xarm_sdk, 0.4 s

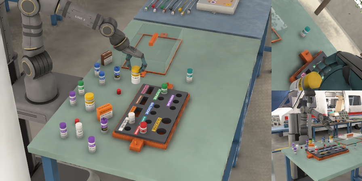R 451 124 111, 0 0 -100, 99 15 0, 29, tips 13 18 104, 17 60 105, 3 60 105. Camera 1003 -1361 1120, -29 77 -58, 94 34 -1
arm.set_servo_cartesian([450.9, 123.8, 111.4, -179.7, -0.2, 98.9])
arm.set_gripper_position(307)
arm.move_thumb(12.5, 18.2, 104.2)
arm.move_index(17.4, 59.6, 104.8)
arm.move_middle(3.4, 60.2, 105.0)

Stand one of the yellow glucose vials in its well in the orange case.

arm.set_servo_cartesian([536.9, 40.4, 117.0, -179.6, -0.2, 95.0])
arm.set_gripper_position(154)
arm.move_thumb(13.8, 36.3, 99.7)
arm.move_index(16.9, 48.0, 101.9)
arm.move_middle(3.9, 53.3, 103.0)
